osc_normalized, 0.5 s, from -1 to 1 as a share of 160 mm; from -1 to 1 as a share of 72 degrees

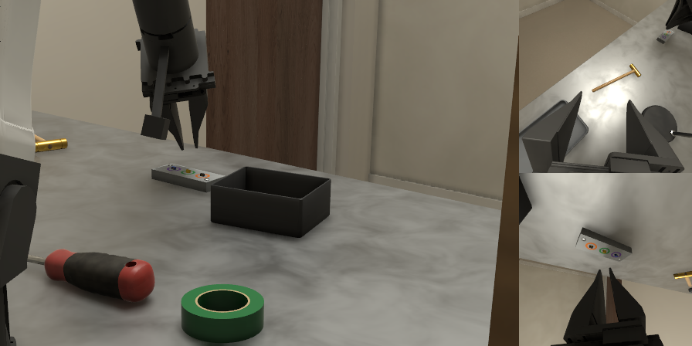R 459 -71 48, 47 31 -83, -71 69 -15, 13. L 369 315 118, 58 -50 -65, -72 -68 -12, 75. Camera -179 -813 291, 69 67 -28, 70 -71 2

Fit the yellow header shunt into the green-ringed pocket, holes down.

[0.047, -0.003, 0.015, -0.161, 0.088, 0.311, 0.64, 0.000, 0.000, 0.000, 0.000, 0.000, 0.000, -1.00]
